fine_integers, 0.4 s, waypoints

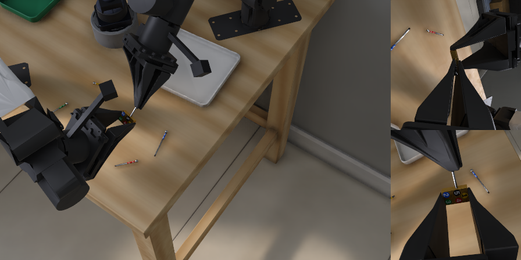R 297 -35 894, -37 64 -68, 89 45 -6, 30. L 287 0 921, 40 -62 -68, -6 -76 65, 4. Camera 826 -34 1676, -51 12 -85, 28 96 -3
29710,-3497,89432,-12650,-20022,-4822,2974,28698,27,92098,23760,1094,5219,391

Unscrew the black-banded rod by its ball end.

29658,-3421,89508,-12636,-19954,-4823,1963,28605,316,91981,21991,7770,2277,0
